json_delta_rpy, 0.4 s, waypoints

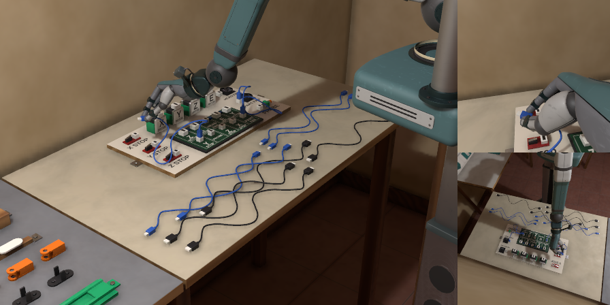R 660 342 116, 21 68 -71, 96 -28 2, 1, tips 16 34 125, 16 57 126, 6 44 66. Base. Camera -654 1175 867, 67 -56 -49, -65 -76 -1

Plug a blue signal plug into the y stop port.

{"arm": {"position": {"x": 71.6, "y": -67.2, "z": -6.7}, "rotation": {"roll": 1.8, "pitch": -0.7, "yaw": -8.2}, "grip": 0.00, "thumb": {"thumb_x": 0.5, "thumb_y": 6.8, "thumb_z": -2.0}, "index": {"index_x": 1.0, "index_y": -7.1, "index_z": -2.0}, "middle": {"middle_x": 0.0, "middle_y": 0.8, "middle_z": -0.5}}}
